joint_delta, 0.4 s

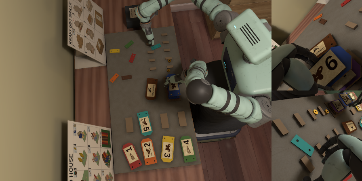R joints 46 78 -34 99 138 -98 -44, 453 -337 50, 3 -16 -99, -18 97 -17, 34, tips 13 6 96, 13 69 93, 5 37 62. L joints 135 21 -111 129 -138 80 -60, 363 -30 75, 1 -1 -100, -100 0 -1, 56, tips 13 -6 104, 18 -74 105, 3 -74 105. Torso joints 193. Base. Camera 561 431 1248, 1 -36 -93, -99 11 -5

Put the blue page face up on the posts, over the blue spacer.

R489502507506519500483488t500510495i500494498m500500500 L471469476486460503529484t500492500i500506500m500503500 B500500500
